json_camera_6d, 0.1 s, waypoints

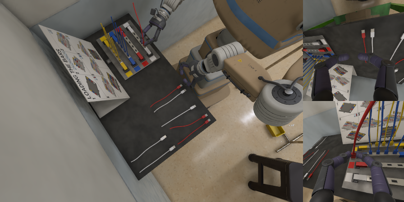R -36 -300 831, -59 80 13, -69 -58 44, 7, tips 0 -12 145, 0 11 146. L 150 -116 798, -39 12 91, 41 91 5, 19, tips 0 18 130, 0 -18 131. Base. Camera 860, 0 -25 -97
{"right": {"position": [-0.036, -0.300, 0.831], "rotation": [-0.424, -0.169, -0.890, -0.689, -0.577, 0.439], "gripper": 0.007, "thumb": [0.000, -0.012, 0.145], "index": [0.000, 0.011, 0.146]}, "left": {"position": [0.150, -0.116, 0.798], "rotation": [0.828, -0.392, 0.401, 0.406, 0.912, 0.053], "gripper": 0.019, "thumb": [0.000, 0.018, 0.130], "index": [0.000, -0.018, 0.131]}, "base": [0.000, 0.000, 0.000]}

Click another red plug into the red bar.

{"right": {"position": [-0.073, -0.314, 0.874], "rotation": [-0.338, 0.003, -0.941, -0.572, -0.795, 0.202], "gripper": 0.000, "thumb": [0.000, 0.012, 0.131], "index": [0.000, -0.024, 0.123]}, "left": {"position": [0.161, -0.099, 0.852], "rotation": [0.797, -0.483, 0.363, 0.571, 0.798, -0.192], "gripper": 0.019, "thumb": [0.000, 0.018, 0.130], "index": [0.000, -0.018, 0.131]}, "base": [0.000, 0.000, -0.001]}
